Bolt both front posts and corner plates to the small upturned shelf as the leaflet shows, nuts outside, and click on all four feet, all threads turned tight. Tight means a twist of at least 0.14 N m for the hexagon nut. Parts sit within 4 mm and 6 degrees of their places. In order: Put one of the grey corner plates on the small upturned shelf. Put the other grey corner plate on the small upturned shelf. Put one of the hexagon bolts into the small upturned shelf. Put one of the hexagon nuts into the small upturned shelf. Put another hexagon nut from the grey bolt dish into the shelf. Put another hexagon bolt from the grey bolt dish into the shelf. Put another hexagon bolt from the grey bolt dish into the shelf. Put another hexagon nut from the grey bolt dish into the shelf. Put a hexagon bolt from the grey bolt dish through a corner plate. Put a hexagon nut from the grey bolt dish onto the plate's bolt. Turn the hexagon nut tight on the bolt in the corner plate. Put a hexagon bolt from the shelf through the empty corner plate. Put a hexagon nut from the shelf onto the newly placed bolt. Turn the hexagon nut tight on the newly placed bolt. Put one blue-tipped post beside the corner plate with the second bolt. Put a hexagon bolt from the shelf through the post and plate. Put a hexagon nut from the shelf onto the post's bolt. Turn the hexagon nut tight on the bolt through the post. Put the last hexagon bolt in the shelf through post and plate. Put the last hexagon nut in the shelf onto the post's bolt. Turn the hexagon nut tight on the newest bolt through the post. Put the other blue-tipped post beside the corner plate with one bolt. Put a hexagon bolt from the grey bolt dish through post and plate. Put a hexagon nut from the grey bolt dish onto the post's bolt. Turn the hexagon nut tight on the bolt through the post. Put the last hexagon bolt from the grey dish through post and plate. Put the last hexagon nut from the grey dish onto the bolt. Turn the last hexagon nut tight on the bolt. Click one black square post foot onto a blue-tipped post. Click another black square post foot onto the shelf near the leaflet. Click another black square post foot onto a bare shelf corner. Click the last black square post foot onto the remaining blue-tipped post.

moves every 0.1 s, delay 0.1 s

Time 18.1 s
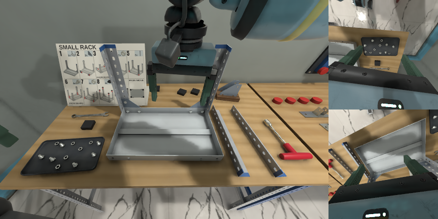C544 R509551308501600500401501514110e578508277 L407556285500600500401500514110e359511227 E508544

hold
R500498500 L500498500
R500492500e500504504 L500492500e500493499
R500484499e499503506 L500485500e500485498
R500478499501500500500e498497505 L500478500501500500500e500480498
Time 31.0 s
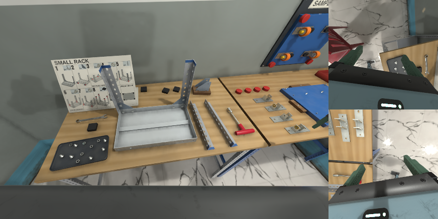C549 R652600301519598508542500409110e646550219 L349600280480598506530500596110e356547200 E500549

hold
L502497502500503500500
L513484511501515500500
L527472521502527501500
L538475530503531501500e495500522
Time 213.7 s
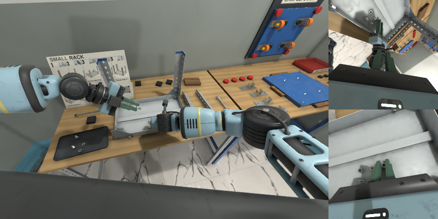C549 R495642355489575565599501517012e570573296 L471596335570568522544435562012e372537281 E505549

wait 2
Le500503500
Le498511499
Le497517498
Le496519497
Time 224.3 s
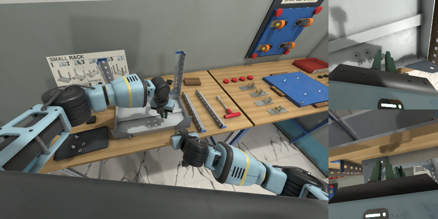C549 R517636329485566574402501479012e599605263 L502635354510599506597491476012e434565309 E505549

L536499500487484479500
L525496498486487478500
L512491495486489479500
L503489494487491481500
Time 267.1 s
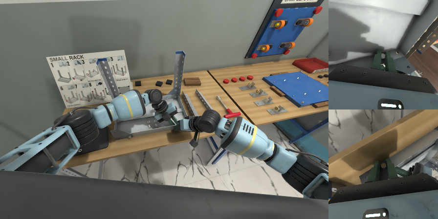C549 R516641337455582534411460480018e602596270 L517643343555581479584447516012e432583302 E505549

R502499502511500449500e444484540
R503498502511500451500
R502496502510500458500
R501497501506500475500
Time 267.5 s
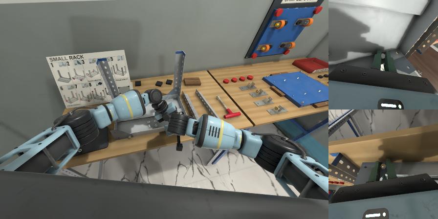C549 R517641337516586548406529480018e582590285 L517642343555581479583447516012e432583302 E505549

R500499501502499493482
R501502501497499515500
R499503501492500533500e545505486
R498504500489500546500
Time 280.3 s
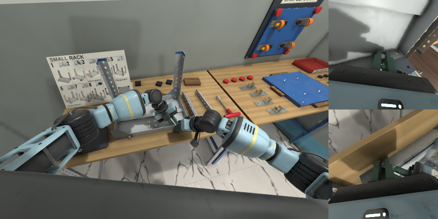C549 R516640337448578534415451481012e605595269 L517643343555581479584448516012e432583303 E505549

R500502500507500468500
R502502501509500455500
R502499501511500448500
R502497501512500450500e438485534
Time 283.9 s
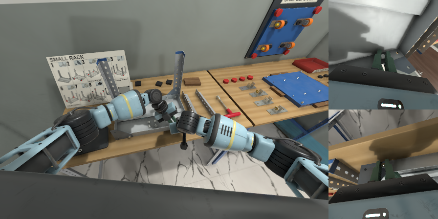C549 R517641337491590543402500478012e592592280 L517643343555581479584448516012e432583303 E505549

hold
hold
R499504499496500512500e513501493
R498504499493500525500
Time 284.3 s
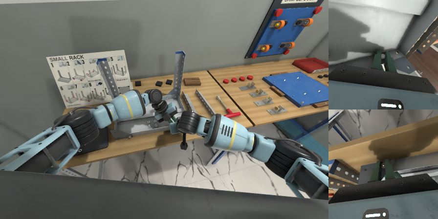C549 R517641337489590543402498479012e592592279 L517643343555581479584448516012e432583303 E505549

R497504498492500533500
R497503498492500534500
R498502499495500522500
R499502499498500508500
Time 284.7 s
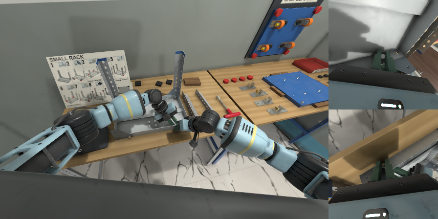C549 R516640337449579534414452481012e604595270 L517643343555581479584448516012e432583302 E505549

R499503499499500501500
hold
hold
R499504499503500483510
R500505499506500466506
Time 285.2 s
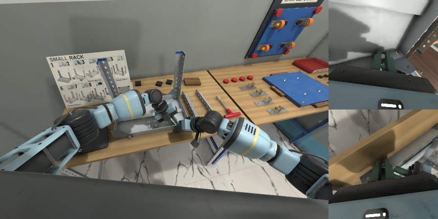C549 R516640337447578534415450481012e605596268 L517643343555581479584448516012e432583302 E505549

R502505500509500453500e457487537
R504502501511500448500e443484540
R503497502512500450500
R502495501510500457500
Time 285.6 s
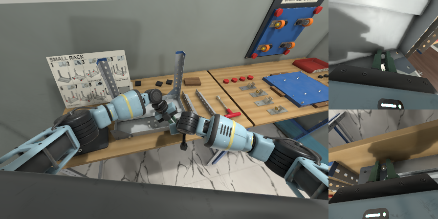C549 R517642337500590544403510479018e589591282 L517643343555581479584448516012e432583302 E505549

R502498501506500474500
R502500501
hold
R501501500500500500500
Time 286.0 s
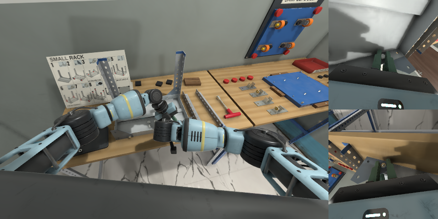C549 R518641337535578552415550482018e573589288 L517643343555581479583447516012e432583302 E505549

hold
hold
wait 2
R501501500499500502482
R501503500497500512500
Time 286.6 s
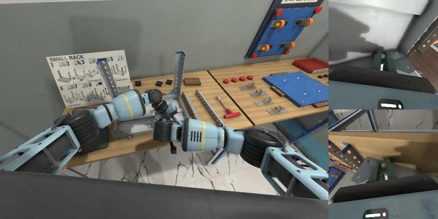C549 R518641337535578552415550482018e573589288 L517643343555581479583447516012e432583302 E505549

R500504500495500524500
R499504499493500533500e544506484
R499504499492500535500e545506480
R499503499495500523500
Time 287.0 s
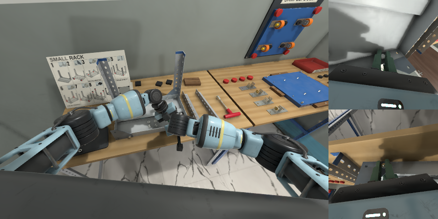C549 R517641337503589546403514479012e585590284 L517643343555581479584447516012e432583303 E505549

hold
hold
R499503499496500512500
R498503499493500525500
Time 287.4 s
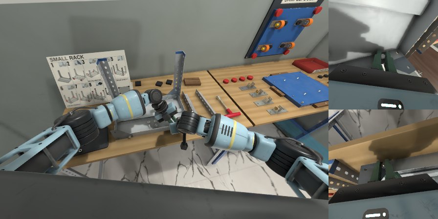C549 R517641337490590543402499479012e593591280 L517643343555581479584447516012e432583303 E505549

R497503498492500534500
R497502498492501535500
R498502499494501523500
R499502499
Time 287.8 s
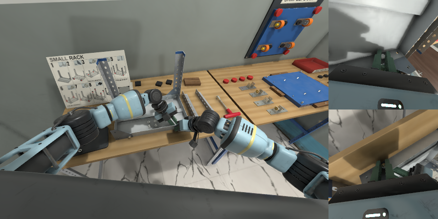C549 R516641337449579534414453481012e604595270 L517643343555581479584448516012e432583302 E505549

hold
hold
R500504499503500484510
R501505499507499466505e474490528
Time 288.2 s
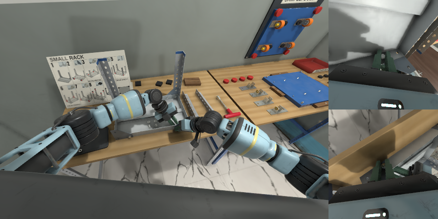C549 R516641337449579534414452481012e605596268 L517643343555581479584448516012e432583303 E505549

R502504500509499453500e457486538
R503501501511500448500e442486539
R503496502512500450500
R502495501510500458500
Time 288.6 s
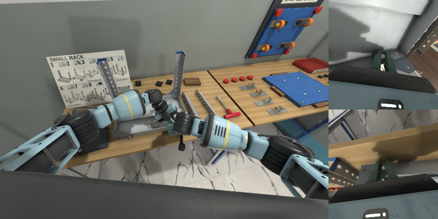C549 R517642337508588546404520479018e589591282 L517643343555581479584448516012e432583302 E505549

R501497501506500475500
R502500501502501490500
hold
R501501500500500500500
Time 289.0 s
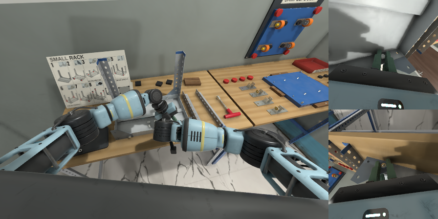C549 R518641337535578552416550482017e573589288 L517643343555581479584448516012e432583302 E505549

hold
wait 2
R501501500500500502483
R501502500497500512500e518500497
R500504500495500524500
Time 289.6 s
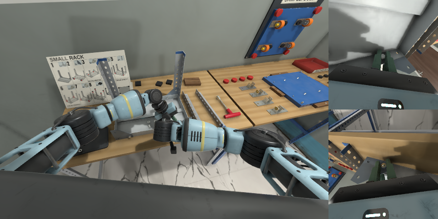C549 R518641337534578552415549482013e573589287 L517643343555581479584448516012e432583302 E505549

R499504499493500533500
R499504499492500535500
R499504499494500524500
hold
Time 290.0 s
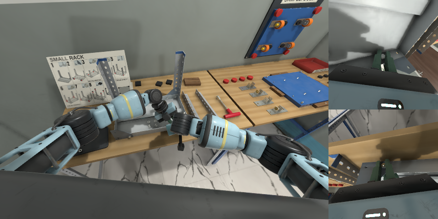C549 R517641337498589545403509478013e589591281 L517643343555581479584448516012e432583303 E505549

hold
hold
R500505500499501501510 L503500497499501499510
R500505500499501501506 L503500497499501499506
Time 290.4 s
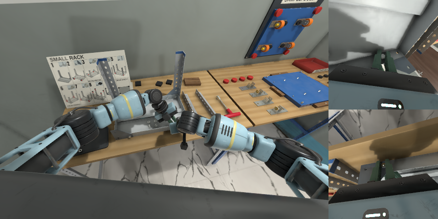C549 R517641337491590544402501478013e592592280 L517643343555581479584448516012e432583303 E505549

hold
hold
R501494495 L498498499
R503487486e509494500 L492489503
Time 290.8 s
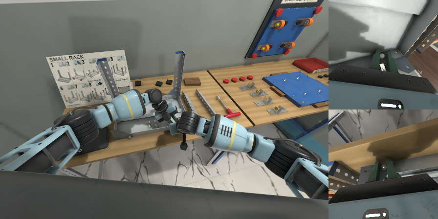C549 R517642337491590543402500479019e592592279 L517642343555580478583447516018e432583302 E505549

R505483483501499500500 L487480509
R506484487501497500500 L486475513
R510491492502492499500 L490475508500500501500
R514498494504485496500 L496474499499499503500
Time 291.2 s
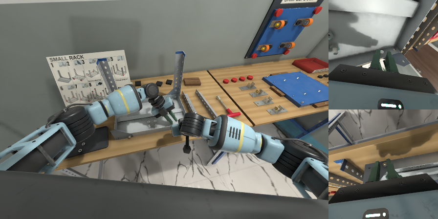C549 R519636331490589544403500477019e597590279 L513635346555580478583447516018e429580304 E505549

R518502493506480493500 L499476490498499505500e492484505
R519501493507477492500 L499476486497499505500e492483505
R520499492506477491500 L497477484497499505500
R522497492506477490500 L495480482497498505500
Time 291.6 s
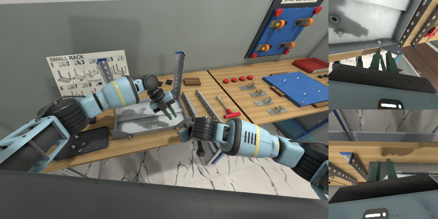C549 R526635328485586548413511452019e607586275 L511624344551583477586452519018e425573306 E505549

R525493491507475489500 L493481481497498505500
R530489489508473487500 L490483479497499504500
R535485487508472486500 L490485478498500503500
R540482486508470484500e537465474 L490488476499500502500
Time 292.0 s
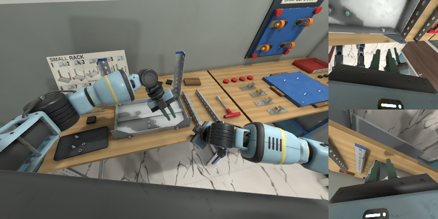C549 R537632324481584551439531427019e619578268 L508616335546585475588459523018e419569306 E505549

R544477486508470483500e537461468 L492491475500500500500
R546474485508470482500e535462461 L496495474501501498500
R547472485507472482500 L503500476502502495500
R546472485506474482500 L512505479503502493500
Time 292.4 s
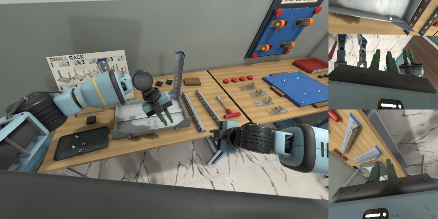C549 R555623318479582553485551415019e635562254 L505612325546586475589459522018e411568304 E505549

R544471487505476482500 L520507485503502492500e502509498
R543472488503478482500 L525508490503503493500
R543472489502479482500 L521507495503502495500
R542472490501480481500 L511503498501501497500
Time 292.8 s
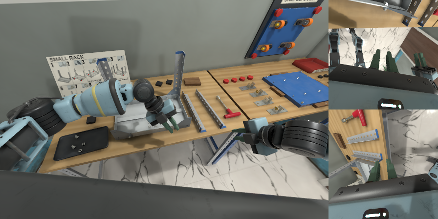C549 R575610312482583553529555422019e644551235 L513614318553581477585449517018e411572303 E505549

R542472490499480481500
R543472491497480480500
R544473493495479478500
R543474495492477476500
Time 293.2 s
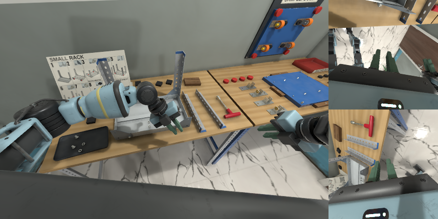C549 R593598307491587548565542436019e646546220 L515615317555580477583447516018e413574303 E505549

R539479498490476477500
R532485502488478479500
R521491503490484484500
R509496502495492492500
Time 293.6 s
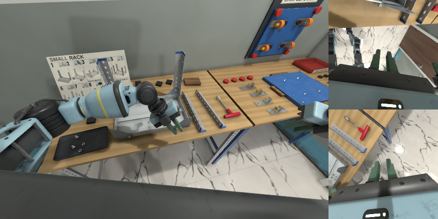C549 R610589306507593536591509459019e645545220 L515615317555580477583447516018e413574303 E505549

hold
L500500500
hold
B501498500
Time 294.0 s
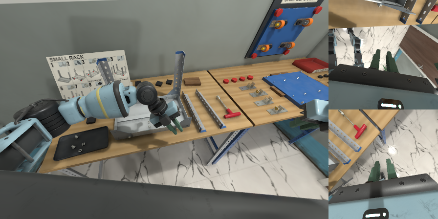C549 R612588307511594532594500466019e645544223 L515615317555580477583447516018e413574303 E505549

B505493500
B511486500
B516479500
B521473501
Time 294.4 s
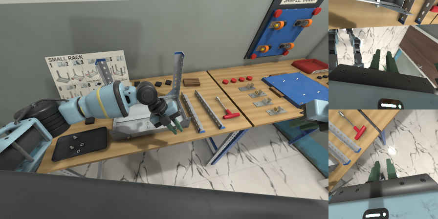C549 R612587307512594533594500466019e646545223 L516615317555580478583447516018e414574304 E505549

B524469501
B525467500
B524467500
B523469500
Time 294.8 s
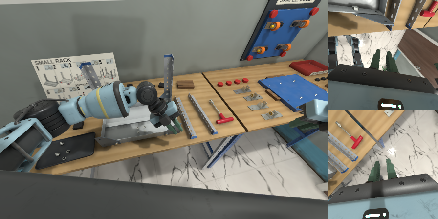C549 R612588307512594532594500466019e645544222 L515615317555580477583447516018e413574303 E505549

B521473500
B517478500
B511485501
B505493501
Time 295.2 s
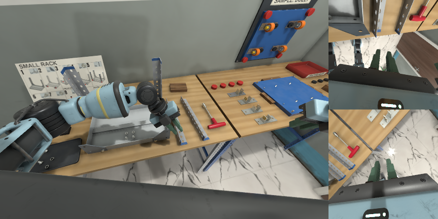C549 R612588307511594532594501466019e645544222 L515615317555580477583447516018e412574303 E505549

hold
hold
hold
hold
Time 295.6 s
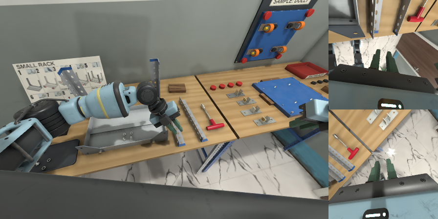C549 R612588307511594532594500466019e646545223 L515615317555580477583447516018e413574303 E505549

hold
hold
hold
L499498502494490505508
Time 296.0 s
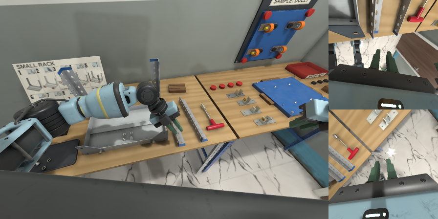C549 R612588307511594532594500466019e645544223 L515615317555580477583447516018e413574303 E505549

L499495504488480510500
L499494506486475512500
L498496507486475512500
L498498508487474512500
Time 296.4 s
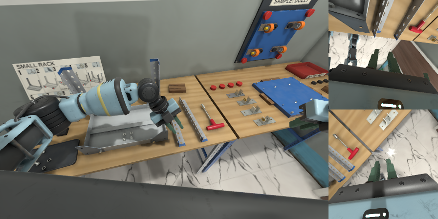C549 R612588307511594532594500466019e645544223 L515613319551583479582461542026e414571304 E505549

L498499510487473512500
L498500511488472512500e508488505
L498501512488472512500e508488505
L498501513489471511500
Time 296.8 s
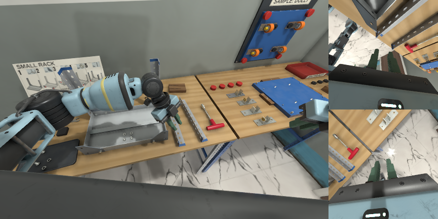C549 R612588307511594532594500466019e645544223 L514613323543588482562485577026e418567307 E505549

L497503514489471511500
L498504515490471511500
L498506515490470511500
L498506516491469510500
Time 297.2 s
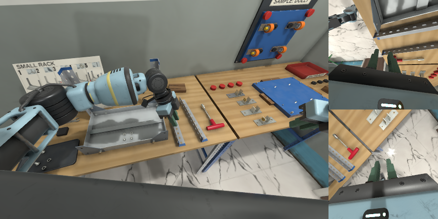C549 R612588307511594532594500466019e645544223 L513614329535592485524506597026e422564308 E505549

L497507517492468510500e511493503
L497508517493467510500
L497509516493467510500
L497510516494467510500
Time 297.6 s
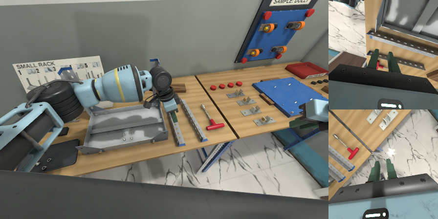C549 R612588307512594532594500466019e645544223 L512617336527596489475518595026e427561310 E505549

L497510516494466510500
L497511516495466509500
L497512515496466509500e515498501
L498512513497467508500e514498501
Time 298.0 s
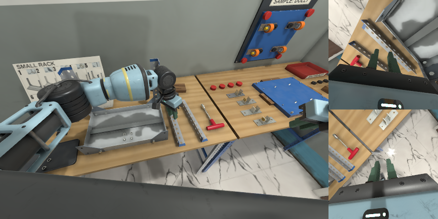C549 R612588307511594532594500466019e645545223 L510621343518598493430518569026e433562310 E505549

L498510512498469507500e513499500
L498510509499471507500
L498510507500473506500
L498511506500475505500
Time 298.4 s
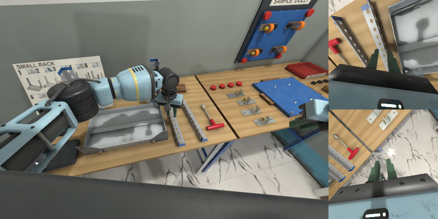C549 R612588307511594532594500466019e645544223 L509626348509599496405510529026e439561310 E505549

L499509506500475505500
L499508505500476505500
L499508504501477505500
L499505502501486503500
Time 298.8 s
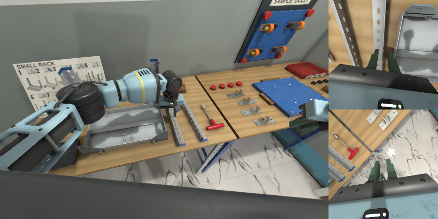C549 R612588307511594532594500466019e645545223 L509630351503600499400502493026e444563309 E505549

hold
L500500500500499500500
hold
hold
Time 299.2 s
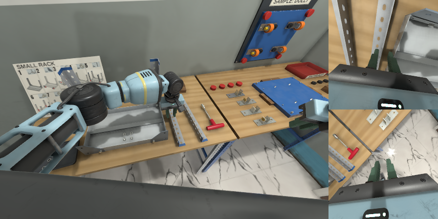C549 R612588307511594532594500466019e645545223 L508631351500600500402500480026e445563309 E505549

L501509502
L501517505
L500520504
L500517502e505505498
